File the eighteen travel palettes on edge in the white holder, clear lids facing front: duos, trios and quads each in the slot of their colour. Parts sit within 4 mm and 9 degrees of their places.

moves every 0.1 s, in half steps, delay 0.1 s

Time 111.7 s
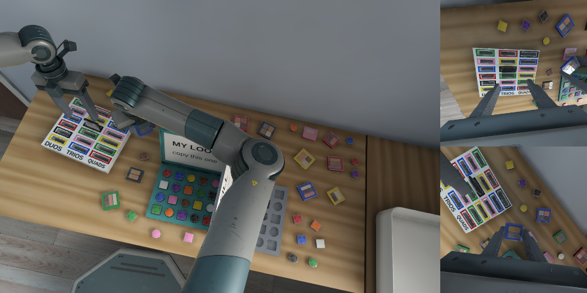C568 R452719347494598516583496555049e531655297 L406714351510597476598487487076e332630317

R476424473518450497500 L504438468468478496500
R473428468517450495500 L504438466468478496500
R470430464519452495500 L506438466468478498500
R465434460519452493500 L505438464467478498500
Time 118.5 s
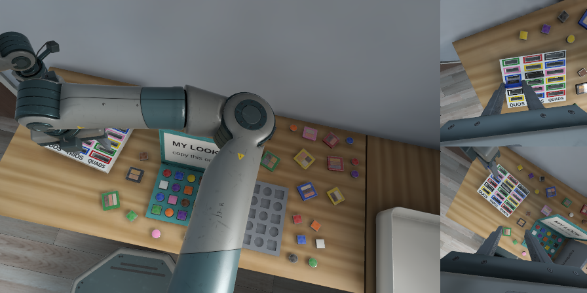C568 R432680313496599511599502516062e518626305 L386722363500600500593500464045e322631312

R519510501487550497500
R523518500487548497500 L501496498
R529536501489540497500
R536562503491532498500
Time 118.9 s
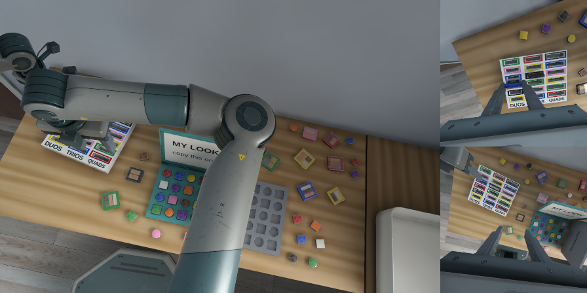C568 R435682314500600503599501486062e519628305 L386722363500600501593500464045e322632312

R540590504496522499500
R541616506
R534634504
R527646501
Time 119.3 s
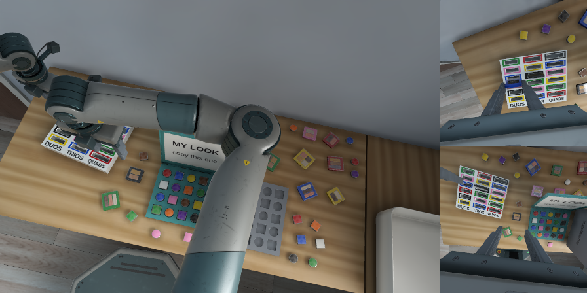C568 R441696315500600500597500474062e525638303 L387722364500600501593500464045e322632312

R518650499
R512652499
R508648500
R506640498
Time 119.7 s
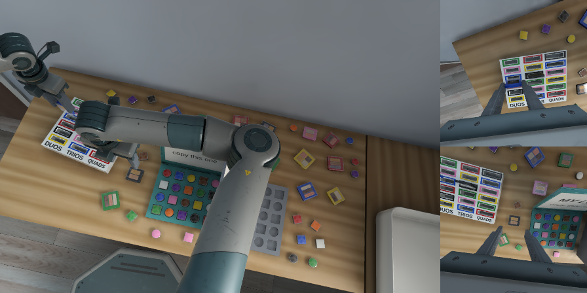C568 R444719316501600500596499474062e527653299 L386722363500600501593500464045e321631312

R503618497
R503590497
R501558498
R501530498
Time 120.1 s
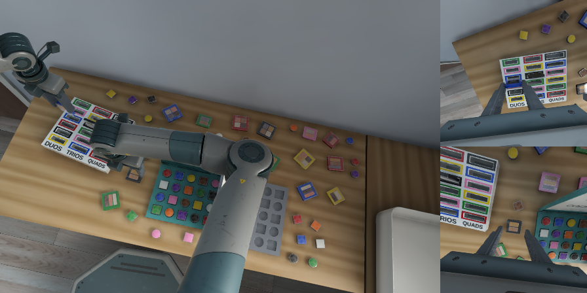C568 R444737316501600500596499474062e526662296 L386722364500600501593500464045e321631312

hold
hold
hold
hold
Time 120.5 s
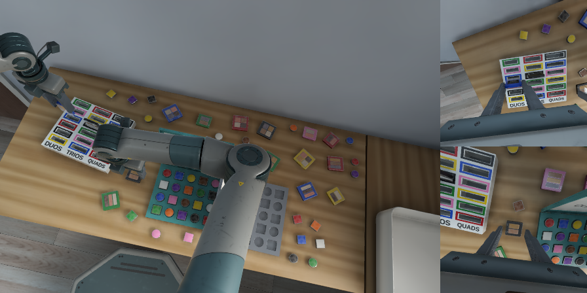C568 R444740316500600500596500474062e526663296 L386722364500600501593500464045e322632312

R501504498e497496503 L501508498
R501510498 L499518498
R502518499 L499536498
R502526499 L498550499
R501530498 L499558498
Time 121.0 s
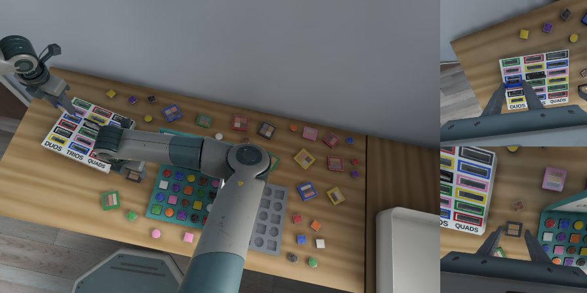C568 R444743316501600500596500474062e526664296 L386726364500600500593500464045e322634313

R501530498 L501558498500500500500
R501524498 L501552498
R501516498498500501500 L501544498
R501508498 L501530498
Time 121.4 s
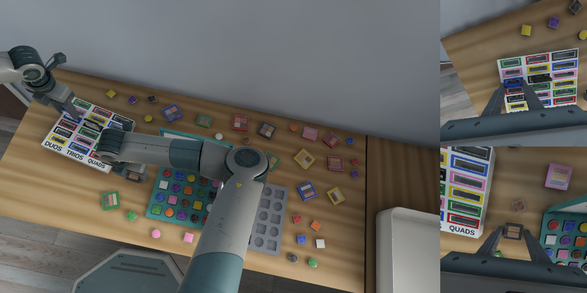C568 R444747316501600500596500474062e525666295 L386735364500600500593500464045e323639313

hold
L501506498
hold
R501500498500500500476 L501500498500500500510
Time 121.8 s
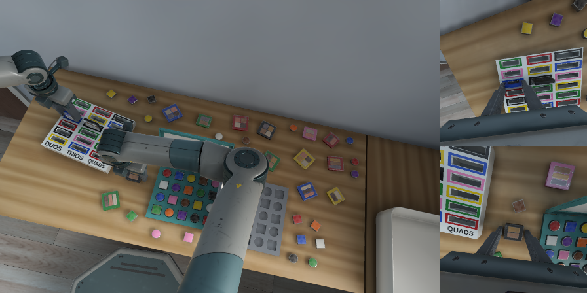C568 R444748316500600500596500474062e525667295 L386737364500600500593500464045e324641313

L501500498500500500508
hold
hold
R501494498502500501500 L501490498
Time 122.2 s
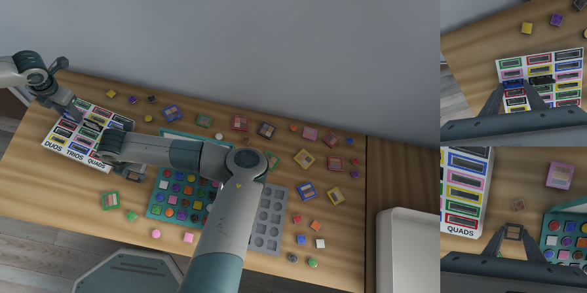C568 R444748316500600500596500474049e525667295 L386738363500600500593500464053e324641313

R502484499 L501478498500498500500e503486503
R502468501505504505500 L506456498498494499500
R503446503511508510500 L514432496493486496500
R506430507517512516500 L527412493490476492500
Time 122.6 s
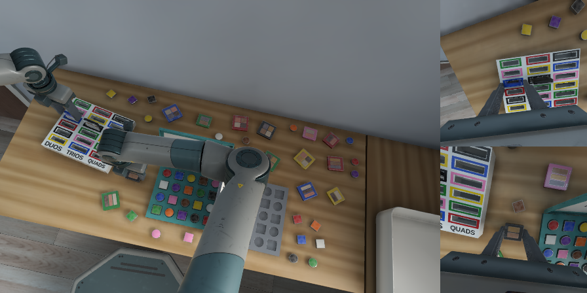C568 R444745316499600501596501473049e526666295 L387734364501600500594499466053e324639313

R507416513520518522500 L543400489485468489500
R511410518524520527500 L558396485482460488523e520462511
R512406524526522530500 L570400484478456487500e534464518
R516406529527522532500 L580402481476454488500
